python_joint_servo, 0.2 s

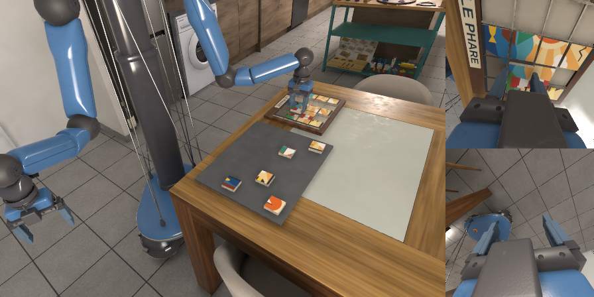R joints 33 16 99 0 -115 -33, 445 -457 855, 0 0 -100, 0 -100 0, 94. L joints 57 9 100 0 -108 57, 302 555 807, 0 1 -100, 91 41 0, 49. Torso joints 653. Base. Camera 1068 -208 1452, -69 33 -64, 49 87 -8
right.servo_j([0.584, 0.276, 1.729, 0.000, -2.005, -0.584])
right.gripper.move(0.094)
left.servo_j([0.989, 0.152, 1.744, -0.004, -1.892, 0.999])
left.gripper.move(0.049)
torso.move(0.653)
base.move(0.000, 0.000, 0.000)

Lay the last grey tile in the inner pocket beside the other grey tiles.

left.servo_j([0.992, 0.145, 1.731, -0.004, -1.872, 0.996])
left.gripper.move(0.036)
